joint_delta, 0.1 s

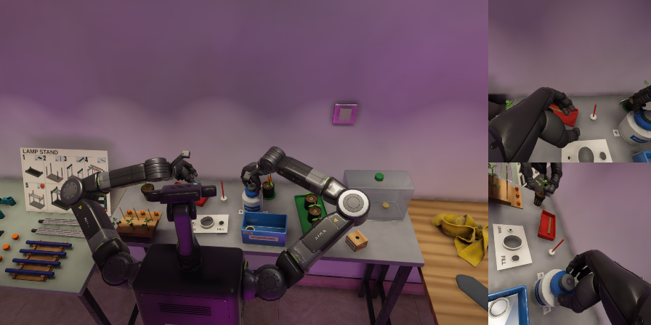R joints 133 50 -103 110 -75 59 -165, 485 -133 157, 0 -1 -100, 70 71 0, 44, tips 15 17 125, 21 77 126, 4 74 125, -12 72 121, -28 74 110. L joints 120 44 -72 125 79 -91 111, 447 85 223, 16 -47 -87, -94 -34 0, 33, tips 15 -23 124, 24 -71 125, 6 -70 125, -10 -40 66, -21 -39 59. Torso joints 184. Base. Camera -471 -245 1089, 76 11 -64, 10 -99 -5

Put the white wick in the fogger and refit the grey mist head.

R499499498502495497510522t499491500i500512499m500515500r500514500l501513500 L500499500498499500499499t500500500i500499500m500500500r500500500l499500500 B500500500
